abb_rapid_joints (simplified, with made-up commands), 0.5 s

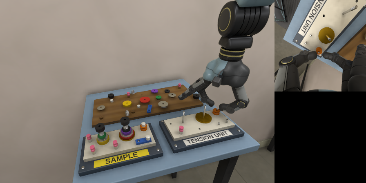R joints 33 21 -5 134 8 23 -46, 429 -276 55, 4 0 -100, 100 1 4, 16, tips 0 -21 158, 30 118 163, 0 18 161, -30 118 162. Torso joints 524. Base. Camera 307 201 382, 64 -59 -50, -71 -70 -8
MoveAbsJ [32.7,21.4,-5.4,134.2,8.5,23.0,-46.2], v10, fine, tool0;
g_MoveTo 15.5;
Set_thumb [0.0,-20.9,158.0];
Set_index [30.3,117.8,163.1];
Set_middle [0.0,17.9,160.6];
Set_ring [-30.3,117.8,162.0];
Set_torso [523.6];
Set_base [0.0,0.0,0.0];

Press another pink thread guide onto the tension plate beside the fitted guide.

MoveAbsJ [25.6,24.6,-2.5,124.1,4.8,29.1,-45.1], v300, fine, tool0;
g_MoveTo 14.4;
Set_thumb [0.0,-20.1,158.1];
Set_index [30.3,124.8,157.3];
Set_middle [0.0,17.4,160.6];
Set_ring [-30.3,124.1,157.4];
